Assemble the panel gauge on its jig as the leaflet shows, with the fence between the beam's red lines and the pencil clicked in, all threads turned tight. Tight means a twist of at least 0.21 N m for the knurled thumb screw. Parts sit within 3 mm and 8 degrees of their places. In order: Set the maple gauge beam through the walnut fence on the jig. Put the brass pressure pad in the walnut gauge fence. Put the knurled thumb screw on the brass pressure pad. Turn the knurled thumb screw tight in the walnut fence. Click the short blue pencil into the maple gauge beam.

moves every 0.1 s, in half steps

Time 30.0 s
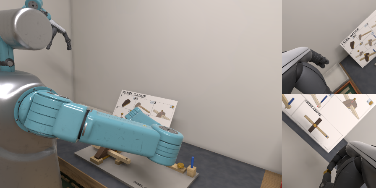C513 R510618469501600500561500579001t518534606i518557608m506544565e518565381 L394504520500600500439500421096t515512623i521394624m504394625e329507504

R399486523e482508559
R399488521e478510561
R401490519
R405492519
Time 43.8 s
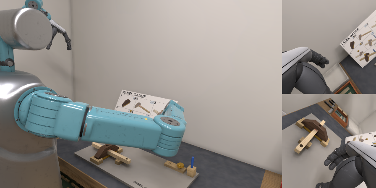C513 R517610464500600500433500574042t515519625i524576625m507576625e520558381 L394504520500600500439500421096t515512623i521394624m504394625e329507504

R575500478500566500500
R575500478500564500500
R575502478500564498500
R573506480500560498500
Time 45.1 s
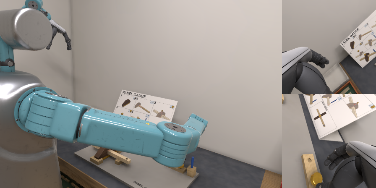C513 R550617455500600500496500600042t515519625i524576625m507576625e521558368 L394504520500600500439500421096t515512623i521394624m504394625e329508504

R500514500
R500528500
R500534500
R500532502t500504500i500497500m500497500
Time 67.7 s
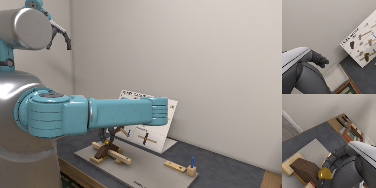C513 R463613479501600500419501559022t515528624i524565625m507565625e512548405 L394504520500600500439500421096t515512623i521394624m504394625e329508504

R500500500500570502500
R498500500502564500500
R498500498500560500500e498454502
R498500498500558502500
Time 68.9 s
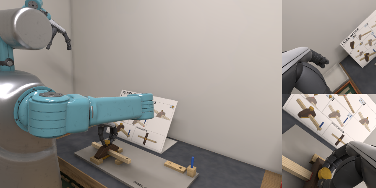C513 R463613479499600500581500559022t515527624i524564625m507564625e502549419 L394504520500600500439500421096t515512623i521394624m504394625e329507504

R500502500498614498500e426520564
R500502500498614500500e424488562
R500500502498612500500t503512497i499496499m499495498
R500500500498580498500t502505499i500498500m500498499
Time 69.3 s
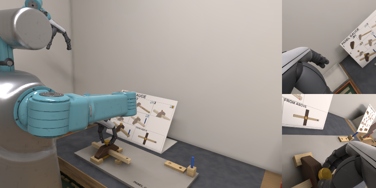C513 R463613480500600501599500483022t514527624i524564625m506564625e487551431 L394504520500600500439500421096t515512623i521394624m504394625e329507504

R500502498498536500500t501500500i500501500m501500500
R500502500498510500500t500499500i500501500m501501500
Rt501498500i500502500m500502500
Rt501498500i500503500m500502500
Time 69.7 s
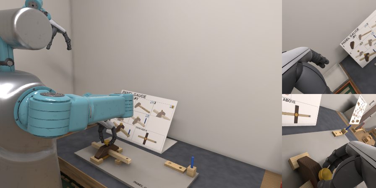C513 R463613480500600500597500475027t514525625i524566625m507567625e484553432 L394504520500600500439500421096t515512623i521394624m504394625e329507504

Rt501497500i500504500m500504500
Rt500496500i500505500m500506500
Rt500497500m499506500
Rm499503500
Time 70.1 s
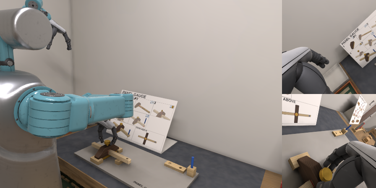C513 R463613480500600500597500475036t514521624i524571625m506573625e484553432 L394504520500600500439500421096t515512623i521394624m504394625e329507504

R500500500500468500500i500501500e518482493
R500500500500422500500m500499500e543458479
R502500498500396500500
R500500496500390502500
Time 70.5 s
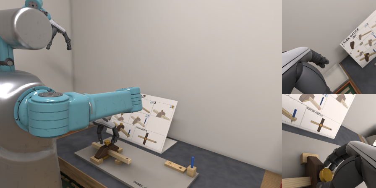C513 R463613479500600500595500532036t515521624i524572625m506573625e491546428 L394504520500600500439500421096t515512623i521394624m504394625e329507504

R500500498500388502500
R500500500500388500500
R500498500500388500500e564470432
R500498498500390502500
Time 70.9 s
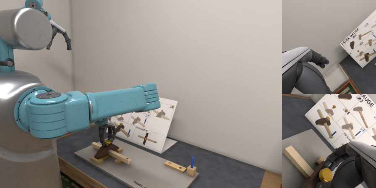C513 R463613479501600499540500592036t515521624i524572625m506572625e506540415 L394504520500600500439500421096t515512623i521394624m504394625e329508504

R502500498500390502500e544470437
R502502498500392502500
R502498502500410502500
R502496504500438502500e494456500
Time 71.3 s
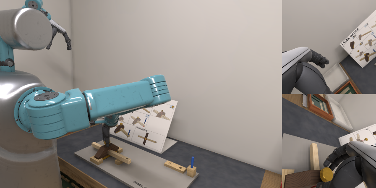C513 R463613479501600499470501595036t515521625i524572625m506572625e512533406 L394504520500600500439500421096t515512623i521394624m504394625e329508504

R502498504500454502500
R502500502500460502500
R502500502502460500500
R502500504502456500500e514544490
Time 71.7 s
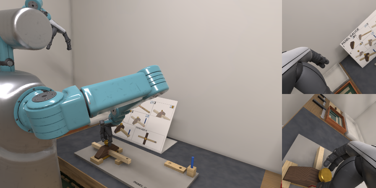C513 R463613479501600500442500582036t515521625i524572625m506572625e509527408 L394504520500600500439500421096t515512623i521394624m504394625e329507504

R502500502500448500500e525592481
R500502498498438500500e517608485
R500500498500432500500e498598502
R502500500500418500500
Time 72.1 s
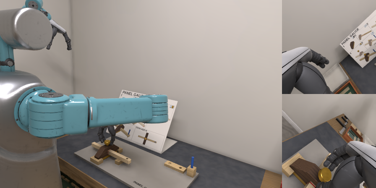C513 R463613479500600500416500554036t515521625i524572625m506572625e512547406 L394504520500600500439500421096t515512623i521394624m504394625e329507504

R502500500500400500500
R500502500500390500500
R498502502500386500500
R498500502500386498500
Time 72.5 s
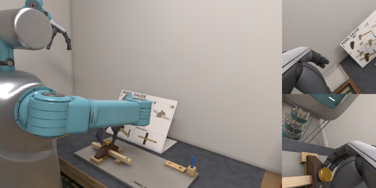C513 R463613479499600500405499469036t515521625i524572625m506572625e500554420 L394504520500600500439500421096t515512623i521394624m504394625e329507504

R498500502500390498500
R500498500500426496500
R500498500500468496500
hold
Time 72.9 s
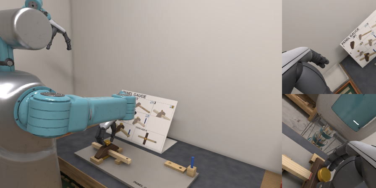C513 R463613479499600500427499431036t515521625i524572625m506572625e486554431 L394504520500600500439500421096t515512623i521394624m504394625e329507504

Rt501502500i500499500m500498500
Rt501506500i500496500m500495500
Rm500495500
Rt500505500i500496500m500495500
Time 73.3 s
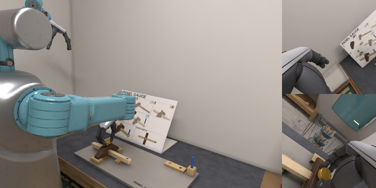C513 R463613479500600500428500431028t515526625i524568625m506568625e486554431 L394504520500600500439500421096t515512623i521394624m504394625e329507504

Rt500505500i500496500m500495500
Rt500499500i500496500m500495500
Rt500499500i500496500m500499500
Rt500504499i499500500m500498499
Rt500511497i499498499m500497498
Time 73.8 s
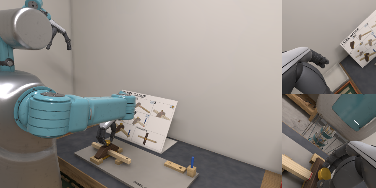C513 R463613479500600500428500431025t515525625i524565625m506565626e486554431 L394504520500600500439500421096t515512623i521394624m504394625e329507504

Rt501515497i499496499m500494498
R500500500500504500500t501515496i499494498
R500502500500538500500t501513497m500493498e535496479
R500502500500580500500
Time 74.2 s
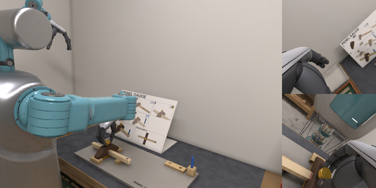C513 R463613479500600500425500434022t515528624i524565625m506565626e488553429 L394504520500600500439500421096t515512623i521394624m504394625e329507504

R502502498500606500500
R502502498500612500500e591500415
R500500500500614500500
R500500500502612500500e567478418
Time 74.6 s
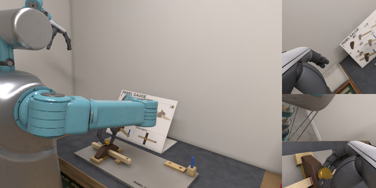C513 R463613479502600499401502515022t515528624i524565625m506565625e507553413 L394504520500600500439500421096t515512623i521394624m504394625e329507504

R500500500502598502500e546460439
R502502500502582502500
R500502500502572502500
R500500500500564502500e506448492
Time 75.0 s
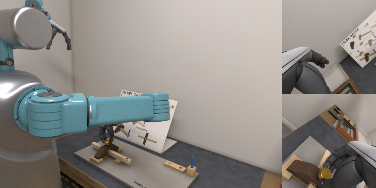C513 R463613479501600500430501571022t515528624i524565625m506565625e514544403 L394504520500600500439500421096t515512623i521394624m504394625e329507504

R500500500500560502500e498446504
R498502500500558502500
R498500500500556502500
R498502500498566500500
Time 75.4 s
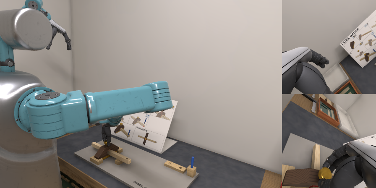C513 R463613479500600500465500594022t514528624i524565625m506565626e514538403 L394504520500600500439500421096t515512623i521394624m504394625e329508504

R498502500500584500500
R498500502500600500500e479538533
R500500502500610500500
R500502502500612498500t503513497e448532568
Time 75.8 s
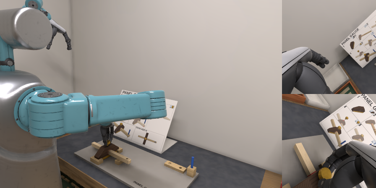C513 R463613479499600499533501594022t514528624i524565625m506565626e510545410 L394504520500600500439500421096t515512623i521394624m504394625e329507504

R500502502500614498500
R500500502500614498500e430534572
R500502502498614500500e426528566
R500502500498614500500e424500564
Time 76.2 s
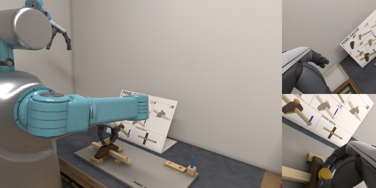C513 R463613479499600500592501539022t514527625i523564625m506564625e496552424 L394504520500600500439500421096t515512623i521394624m504394625e329507504

R500502500498614498500t504514496i500496499e426490556
R500500500498596498500t502509498i500498500m500496499e441516536
R500500500498554500500t500501500i500499500m500499500
R500502500t500499500i500501500m500501500
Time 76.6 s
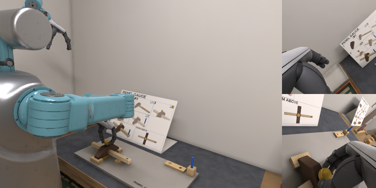C513 R463613479500600500597500476023t514527625i524565625m506565626e485553432 L394504520500600500439500421096t515512623i521394624m504394625e329507504

Rt500498500i500502500m500501500
Rt501498500i500503500m500502500
Rt501498500i500503500m500503500
R500500500500502500500t501495500i500505500m500507499
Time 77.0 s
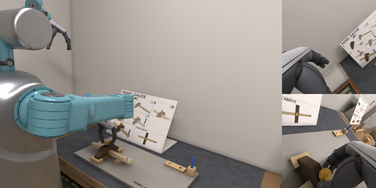C513 R463614479500600500597500475028t514524625i524568625m506567626e484553432 L394504520500600500439500421096t515512623i521394624m504394625e329507504

Rt501496500m500507499
Rt501498500m500504500
R498500500500482500500
R500500500500440500500i500501500m500499500e530462487
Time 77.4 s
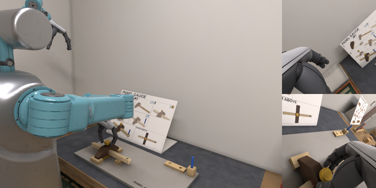C513 R463613480500600500598500479036t515521625i524571625m506573625e485553432 L394504520500600500439500421096t515512623i521394624m504394625e329507504

R500500498500404500500
R500500496498390500500
R500500498498390502500
R502498500500390502500
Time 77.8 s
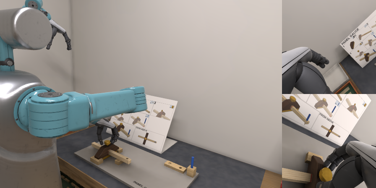C513 R463614479500600499585500552036t515521625i524572625m506573625e497544424 L394504520500600500439500421096t515512623i521394624m504394625e329507504

R500500500500388502500e568470432
R500500498500388500500
R502500500500390502500e550470434
R502500500500392502500
